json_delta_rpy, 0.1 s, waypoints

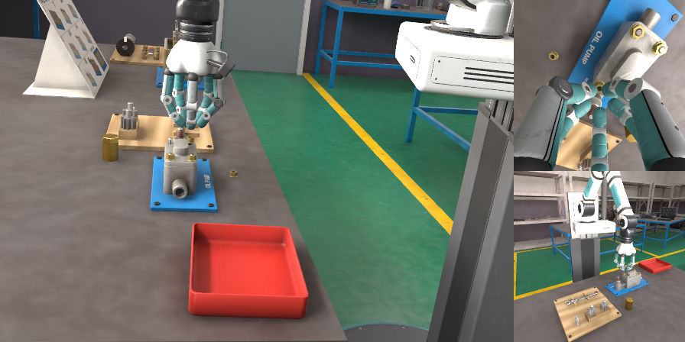R 549 108 123, 0 0 -100, 99 -16 0, 21, tips 0 -19 146, 18 -6 147, 11 15 147, -11 15 147, -18 -6 146. Camera 346 1198 441, 6 -94 -35, -99 -10 9

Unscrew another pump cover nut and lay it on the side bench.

{"arm": {"position": {"x": 0.0, "y": 0.0, "z": -32.0}, "rotation": {"roll": 0.1, "pitch": -0.1, "yaw": 0.3}, "thumb": {"thumb_x": 0.0, "thumb_y": -0.8, "thumb_z": 0.1}, "index": {"index_x": 0.4, "index_y": 0.1, "index_z": -0.3}, "middle": {"middle_x": 0.1, "middle_y": -0.2, "middle_z": -0.4}, "ring": {"ring_x": 0.0, "ring_y": 0.2, "ring_z": 0.0}, "little": {"little_x": -0.5, "little_y": -0.4, "little_z": -0.2}}}
